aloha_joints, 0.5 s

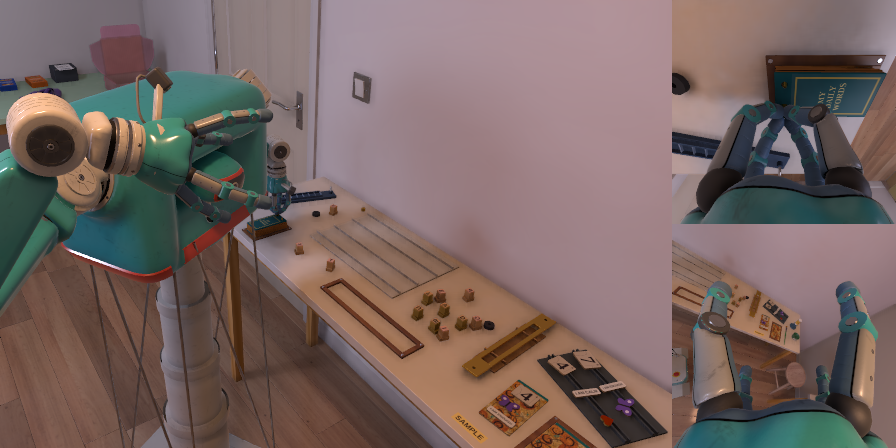R joints 33 72 24 122 -68 73 -80, 377 -285 620, 54 77 -34, 78 -61 -15, 126, tips 0 -73 123, 72 0 123, 0 72 123, -72 0 123. L joints -53 6 47 118 44 -87 56, -65 539 52, 1 0 -100, 29 -96 0, 3, tips 0 8 122, 9 0 122, 0 -8 122, -9 0 122. Torso joints 581. Base. Camera 728 -792 898, -35 79 -50, 90 43 5
[-0.923, 0.112, 0.825, 2.053, 0.763, -1.515, 0.977, 0.02, 0.000, 0.008, 0.122, 0.009, 0.000, 0.122, 0.000, -0.008, 0.122, -0.009, 0.000, 0.122, 0.581, 1.248, 0.410, 2.131, -1.185, 1.283, -1.394, 1.00, 0.000, -0.073, 0.123, 0.072, 0.000, 0.123, 0.000, 0.072, 0.123, -0.072, 0.000, 0.123, 0.581, 0.000, 0.000, 0.000]

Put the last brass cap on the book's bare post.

[-0.781, 0.316, 0.872, 1.962, 0.808, -1.634, 1.072, 0.25, 0.000, 0.023, 0.124, 0.023, 0.000, 0.124, 0.000, -0.023, 0.124, -0.023, 0.000, 0.123, 0.579, 1.248, 0.413, 2.129, -1.184, 1.284, -1.396, 1.00, 0.000, -0.073, 0.123, 0.072, 0.000, 0.123, 0.000, 0.072, 0.123, -0.072, 0.000, 0.123, 0.581, 0.000, 0.000, 0.000]
